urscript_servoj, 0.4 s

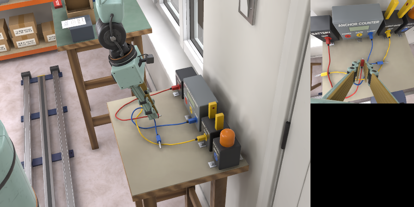R joints 54 58 131 37 -23 16, 320 -538 863, -9 -28 -96, -96 27 1, 13. Torso joints 327. Camera -681 -359 1758, 75 -15 -65, -25 -97 -7
servoj([0.9450, 1.0176, 2.2799, 0.6381, -0.4092, 0.2788])
rq_move(236)
set_torso([0.327])

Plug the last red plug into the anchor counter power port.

servoj([0.9883, 1.0222, 2.1591, 0.5439, -0.3286, 0.0683])
rq_move(255)
